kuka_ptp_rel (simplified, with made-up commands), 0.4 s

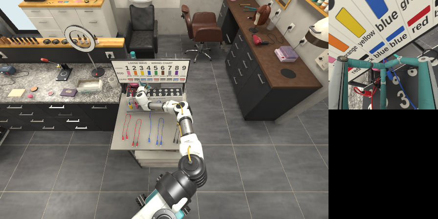R joints 66 43 -97 63 2 -51 -91, 845 -506 1056, 75 -52 -41, -51 -6 -86, 0, tips 0 1 166, 6 6 167, -7 4 166. Torso joints 534. Base. Head -42 57. Camera 29 -56 2044, 40 -35 -85, -66 -75 0

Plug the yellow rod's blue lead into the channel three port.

PTP_REL {A1 -0.34, A2 0.39, A3 0.01, A4 0.19, A5 -0.42, A6 0.18, A7 0.41}
GRIP(9.0)
